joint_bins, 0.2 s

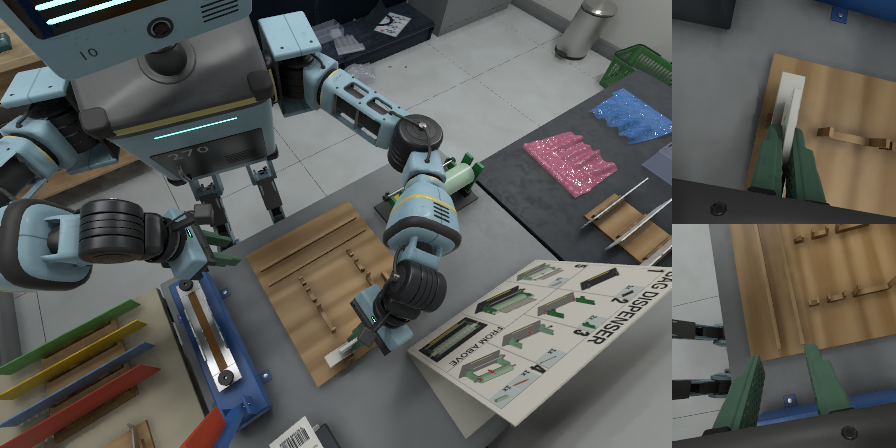R joints 125 31 -83 108 -66 71 -26, 429 -7 214, -10 49 -86, 98 21 0, 36. L joints 111 34 -84 67 -73 71 -49, 647 172 87, 9 -49 -87, -98 -20 1, 6. Torso joints 414. Base. Camera 736 94 758, -46 18 -87, 35 94 0

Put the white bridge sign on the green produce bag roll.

128 128 128 128 128 128 128 83 140 130 133 130 131 141 134 1 128 128 128 128
